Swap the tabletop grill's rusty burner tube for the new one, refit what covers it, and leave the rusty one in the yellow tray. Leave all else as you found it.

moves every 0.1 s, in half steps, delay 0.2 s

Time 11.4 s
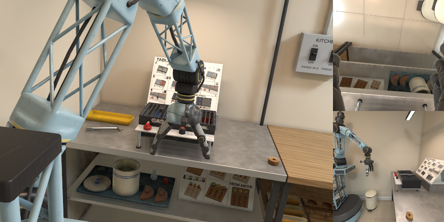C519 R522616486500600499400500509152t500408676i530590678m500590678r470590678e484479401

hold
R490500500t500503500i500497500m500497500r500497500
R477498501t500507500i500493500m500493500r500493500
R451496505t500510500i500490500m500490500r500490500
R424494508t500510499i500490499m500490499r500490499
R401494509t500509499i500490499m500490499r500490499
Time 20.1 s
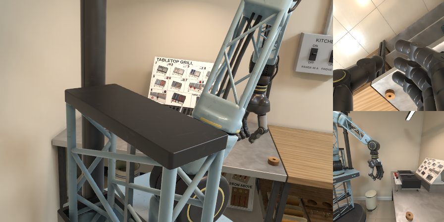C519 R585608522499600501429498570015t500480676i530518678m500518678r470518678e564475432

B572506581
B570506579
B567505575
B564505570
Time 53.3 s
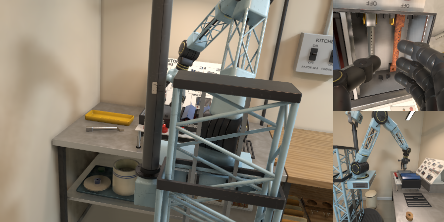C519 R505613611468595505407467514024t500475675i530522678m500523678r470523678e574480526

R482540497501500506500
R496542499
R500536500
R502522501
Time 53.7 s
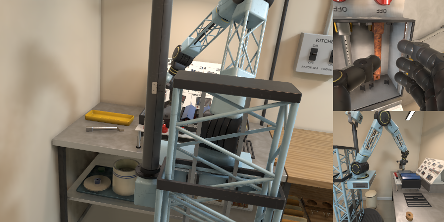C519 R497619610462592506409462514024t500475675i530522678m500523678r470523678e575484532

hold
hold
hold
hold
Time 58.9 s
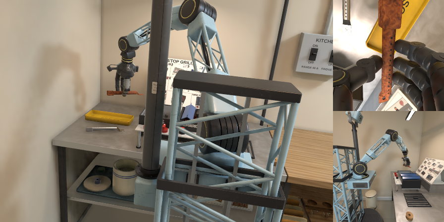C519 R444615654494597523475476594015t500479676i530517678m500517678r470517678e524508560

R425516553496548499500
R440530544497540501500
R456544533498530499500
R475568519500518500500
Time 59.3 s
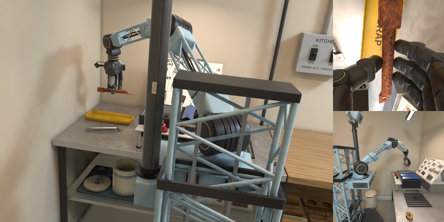C519 R429618664502598519508481598015t500479676i530517678m500517678r470517678e505527567

R490588508
R500604500
R503608499
R500588500e500532517
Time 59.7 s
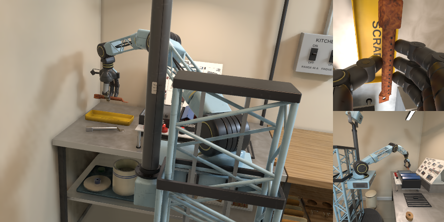C519 R426637666504598519515481597015t500479676i530517678m500517678r470517678e498538571

R500560500
R502526501
hold
hold
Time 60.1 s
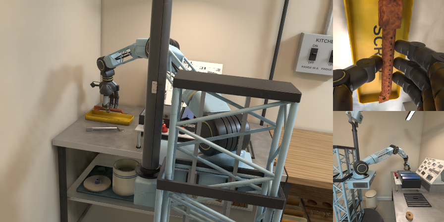C519 R425649666504598519515481597015t500479676i530517678m500517678r470517678e498543573

hold
hold
R497510498496500502500
R495522497492500502500
R495538497492500502500
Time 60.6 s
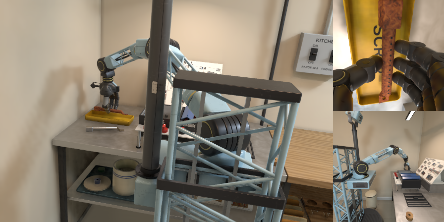C519 R426648666503598519515481597015t500479676i530517678m500517678r470517678e498544573

R495546497494500501500
R497538498
R499528497
R501512498
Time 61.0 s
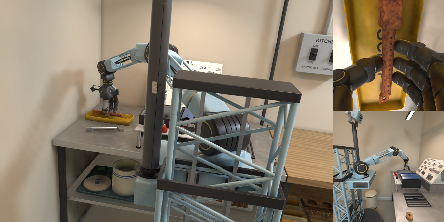C519 R424657666503599514515486598015t500479676i530517678m500517678r470517678e497550576

hold
hold
Rt500508497i500496499m500496499r500496499
Rt500503499i500499500m500499500r500499500
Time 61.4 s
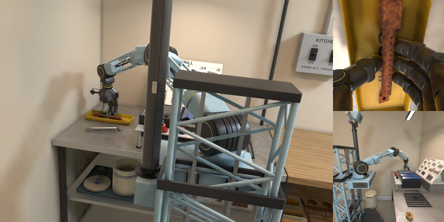C519 R424658665502599514515486598015t500479676i530517678m500517678r470517678e497551576

Rt500499500i500501500m500501500r500501500
hold
Rt500499500i500501500m500501500r500501500
Ri500501500m500501500r500501500
Rt500497500i500503500m500503500r500503500
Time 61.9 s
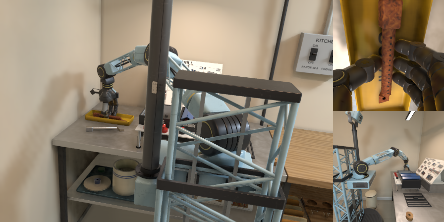C519 R424659665502599514515486598018t500477676i530518678m500518678r470519678e497551576

Rt500496500i500504500m500504500r500504500
R500500500t500495500
hold
hold
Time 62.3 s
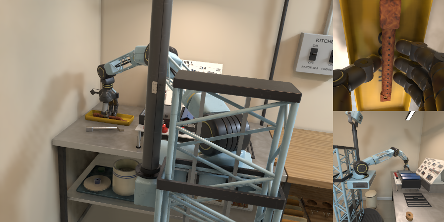C519 R424659666502599514515486598023t500475676i530521678m500521678r470521678e497551576

hold
R500498500t500498500
R500486500
R500472500t500499500
R501454498t500502500i500502500m500501500r500501500
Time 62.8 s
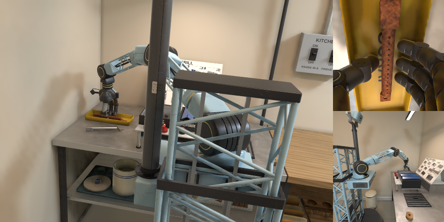C519 R424658666502599514515486598027t500472676i530522679m500522678r470523678e497550576

R501446491499498502500
R496452468497492501500m500501500
R489462439496486499500m500501500
R482478407494478501500
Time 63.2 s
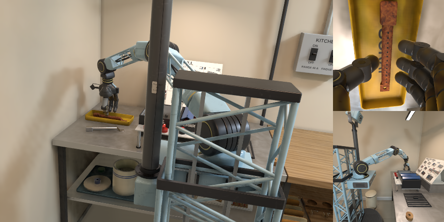C519 R424648662501599513512487598026t500474676i530524679m500523678r470524678e498544574

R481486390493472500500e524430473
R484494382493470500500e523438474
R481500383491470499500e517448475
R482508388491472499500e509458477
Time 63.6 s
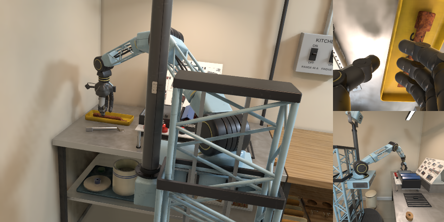C519 R421646643499599510496490599027t500474676i530524679m500524678r470524678e502530568

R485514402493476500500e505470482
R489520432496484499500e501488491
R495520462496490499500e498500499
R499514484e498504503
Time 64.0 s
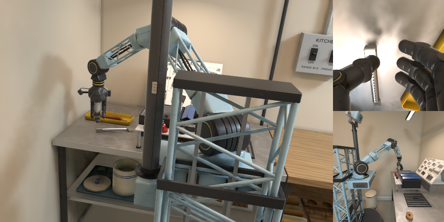C519 R417649623499600507479493598027t500474676i530524679m500524678r470524678e503523564

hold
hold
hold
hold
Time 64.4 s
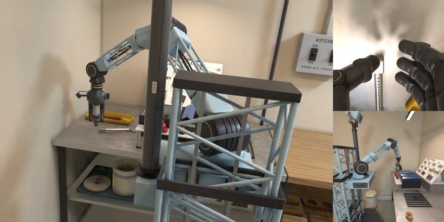C519 R417650621499600505478495597027t500474676i530524679m500524678r470524678e503523564

R514502500
R530506502
R558510504500498500500
R580514504
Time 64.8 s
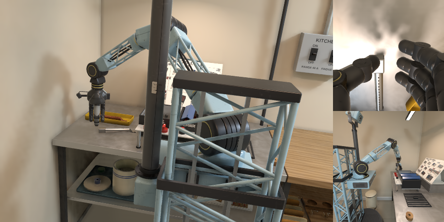C519 R420650622499600505478495597027t500474676i530524679m500524678r470524678e505522564

R591516505500498500500
R591518505500498500500
R574524505e545488509
R555530504500498500500e533500513
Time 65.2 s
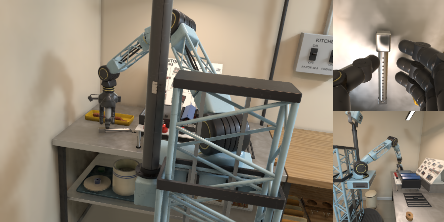C519 R438654623498600505476494597027t500474676i530524679m500524678r470524678e514517565

R529532503
R512528501
R500516500
hold
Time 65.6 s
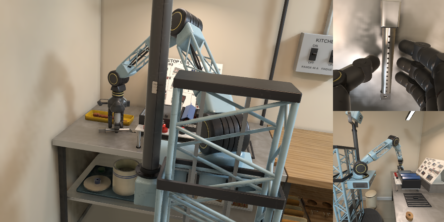C519 R444660623498600505475495597027t500474676i530524679m500524678r470524678e518518567

hold
hold
Rt500503501i500495500m500496500r500497500
R500500500t500504501i500494500m500495500r500495500
Rt500504500i500494499m500495500r500495500
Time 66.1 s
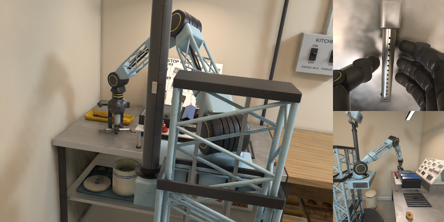C519 R444660623498600505475495597024t500475676i530522679m500522678r470522678e518518567

Rt500506500i500494500m500495500r500495500
Rt500506500i500494500m500495500r500495500
Rt500501500i500499500m500494500r500495500
Rt500503498i500498498m500498499r500499499
Rt500507497i500496498m500497498r500498498
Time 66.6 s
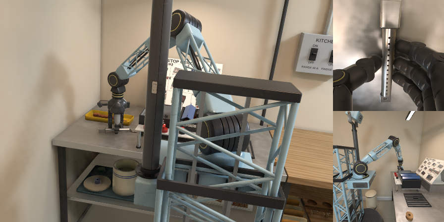C519 R444660623498600505475495597016t500477677i530517679m500517679r470517679e518518567

Rt500511496i500495498m500496498r500496498
Rm500496498
R500500500
Ri500495498m500495498
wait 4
R500484500
R500464500
R503426499
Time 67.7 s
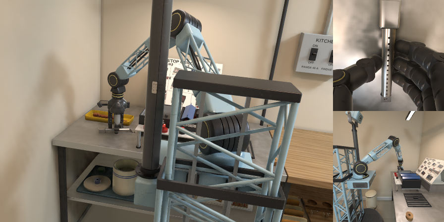C519 R444660623499600505475495597015t500479676i530517678m500517678r470518678e518518567

R506398499500496500500
R513374499502492501500
R524368497503486499500e552436456
R541374497506476502500
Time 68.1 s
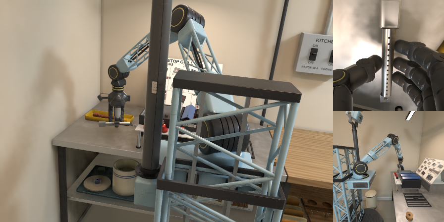C519 R444645623498600506474494596015t500479676i530517678m500517678r470518678e523508560

R557388495508464503500
R571418493509456504500
R578446493509450504500e578450454
R579472494510450507500e573458458
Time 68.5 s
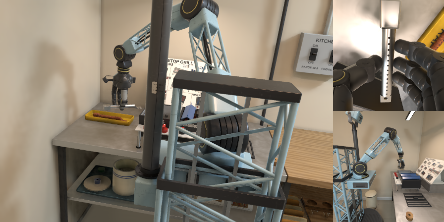C519 R455619622494599511453488587015t500479676i530517678m500517678r470518678e537495550

R579486494509450508500e564464457
R581496495509450508500e559470460
R578500496506450509500e554478467
R577500497506452509500e557484474
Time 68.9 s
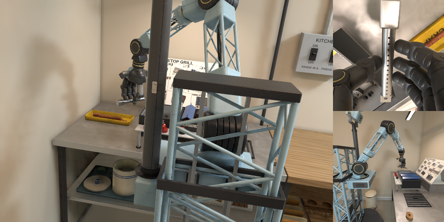C519 R470616621484598514426479564015t500479676i530517678m500517678r470518678e550487542

R576502496505452511500e560490480
R576504496505454511500e560496488
R573510497503454509500e557502495
R564516498503460509500e553508505
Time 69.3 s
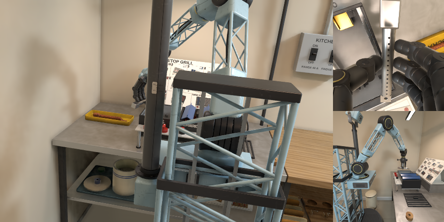C519 R485616620473596511411471536015t500479676i530517678m500517678r470518678e562485537

R547520499500470507500e545514512
R530518499499482504500e533514516
R511512498e516510511
R503504499e505504503
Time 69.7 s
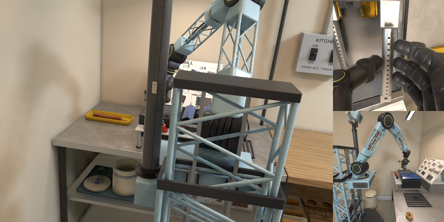C519 R494619619467594505407466517015t500479676i530517678m500517678r470518678e571487538

R500500500500500500500e498500499
hold
hold
R500516500
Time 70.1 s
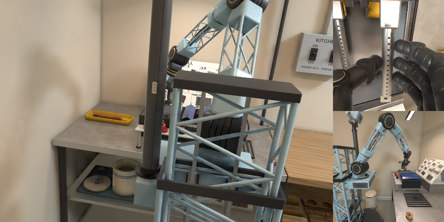C519 R495620619466594505407466515015t500479676i530517678m500517678r470518678e571487539

R500540500
R500574500
R500592500
R501584498
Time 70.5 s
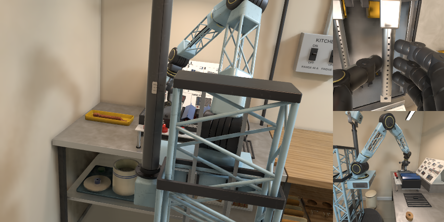C519 R495628620466594505407466515015t500479676i530517678m500517678r470518678e571490543

R501558498
R501528498
hold
hold
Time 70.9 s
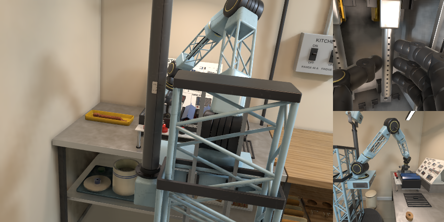C519 R495641619466594504407466515015t500479676i530517678m500517678r470518678e571496551

hold
R500506500
R500514500
R500518500
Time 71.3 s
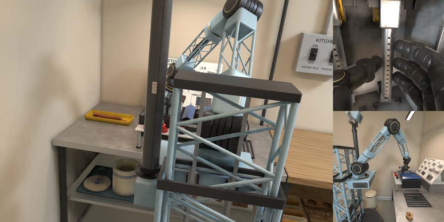C519 R495641619466594505407466515015t500479676i530517678m500517678r470518678e571496551

R500516500500502500500
R501510498
hold
R503502499
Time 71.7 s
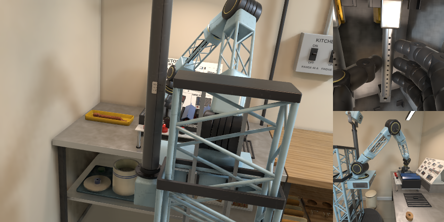C519 R495644619466594505407466516015t500479676i530517678m500517678r470518678e571497553

Ri500495499r500494498
hold
R500498500
hold
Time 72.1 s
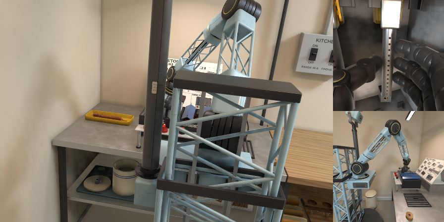C519 R495645619466594505407466516015t500479676i530518678m500518678r470518678e571498553

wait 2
Rt500505498i500497499m500497499r500496499
Rt500501500i500499500m500499500r500499500
Rt500499500i500501500m500501500r500501500
hold
Rt500499500i500501500m500501500r500501500
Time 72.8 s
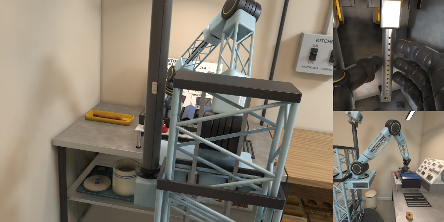C519 R495644619466594505407466516017t500478676i530518679m500518678r470519679e570498553

Ri500501500m500501500r500501500
Rt500497500i500503500m500502500r500503500
Rt500498500i500502500r500502500
Rt500499500i500503500m500502500
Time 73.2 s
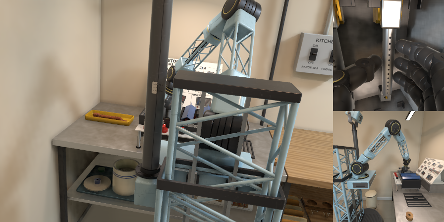C519 R495644619466594505407466516021t500476676i530520679m500520678r470521678e570497553

hold
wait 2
R503496499501500503500
R507488497503500507500
R514468497503500509500
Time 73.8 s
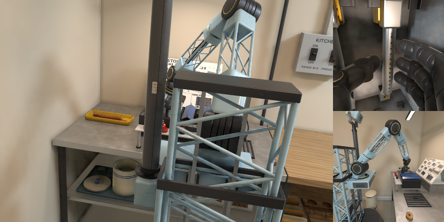C519 R495644619465594505408465516023t500476676i530523679m500522678r470521679e571497553

R519440496
R520414499
R514398497
R515398496
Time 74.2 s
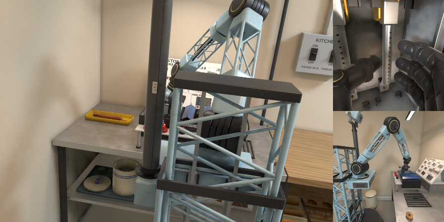C519 R498631619462592507409461515023t500476676i530523679m500522678r470521679e577493546

R523410492498498496500
R542430485497500491500
R570450476497500483500
R594468466496500478500
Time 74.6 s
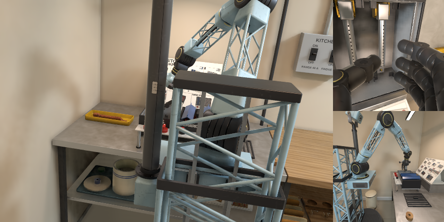C519 R505614617466594506408465515023t500476676i530523679m500522678r470522679e577484533

R609482459494500474500
R608492460494500474500
R601498463494498474500
R586500467496500478500
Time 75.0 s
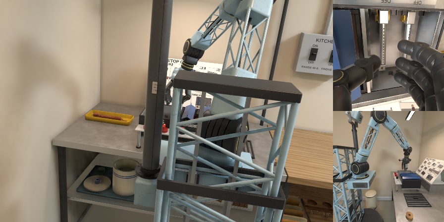C519 R523611610479598504404479516023t500476676i530523679m500522678r470522679e574477520

R562500477497500483500
R536500486498500489500
R516500494
hold
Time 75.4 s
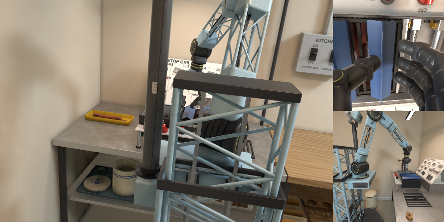C519 R537611605490600502402490516023t500476676i530523679m500522678r470522679e572475514

R500500500498500499500
hold
hold
R502516501t500502500i500497500m500498500r500498500
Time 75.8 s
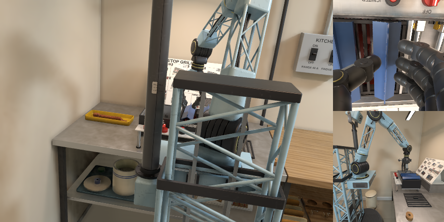C519 R537611605491600501402491516023t500476676i530523679m500522678r470522679e572475514

R502532501t500505500i500494500m500495500r500495500
R502542501t500503499i500497499m500498499r500497499
R500536500t500502500i500498500m500498500
R499522497t500501500i500498500m500499500r500499500
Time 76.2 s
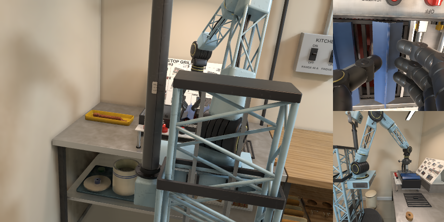C519 R537617605491600501402491516016t500479676i530518678m500519678r470518678e573476518

Rt500504498i500497499m500497499r500497499
R500500500t500501500i500498499m500498500r500499500
Rt500502500i500498500m500499500
Rt500504499i500497500m500498500r500499500
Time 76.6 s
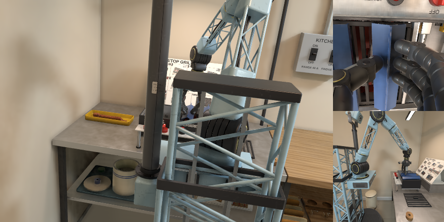C519 R537619605492600501402491516012t500481675i530516678m500517678r470516677e574477519

Rt500502500i500498500r500498500
Rt500504500i500495500m500495500r500496500
Rt500503501i500495500
Rm500496500r500496500
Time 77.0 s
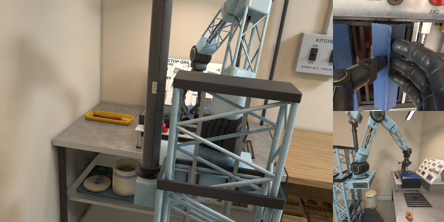C519 R537619605492600501402491516008t500483675i530514678m500515678r470515678e574477519

Rt500504500i500495500m500495500r500496500
Rt500505500i500501500m500495500r500496500
Rt500502500i500501500r500496500
Ri500498499m500499499r500501500
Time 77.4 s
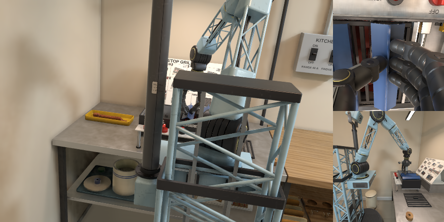C519 R537619605492600501402491516000t500487676i530510678m500510679r470511678e574477519

Rt500509495i500493498m500495497r500496498
R500498500t500518491i500489496m500491495r500492496
R500492500t500522488i500488495m500488495r500489495
R500482500t500521489
R500474500r500489495
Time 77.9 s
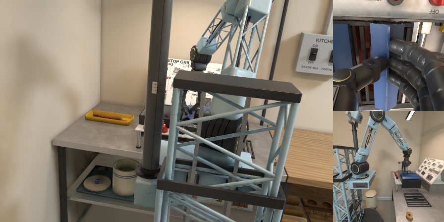C519 R537618605492600501402491516000t500488675i530508678m500509678r470510677e573477519

R500470500
R500474500
R500484500
hold
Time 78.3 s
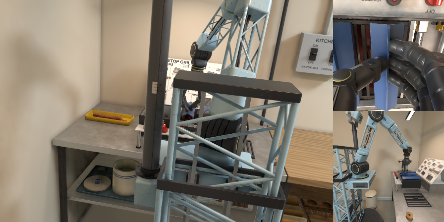C519 R537613605492600501402491516000t500488675i530508678m500509678r470510677e572475516

hold
R486500503
R465500505501500503500
R432500511502500504500
R403498513503500507500
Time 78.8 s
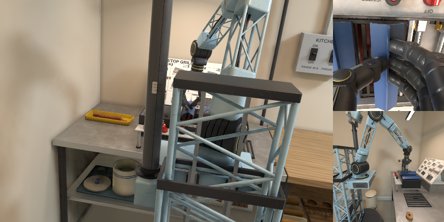C519 R534613605491600501402491516000t500488675i530508678m500509678r470510677e572476517

R381498517503498507500
R373500519502498508500
R375502518502498508500
R387504516503500507500
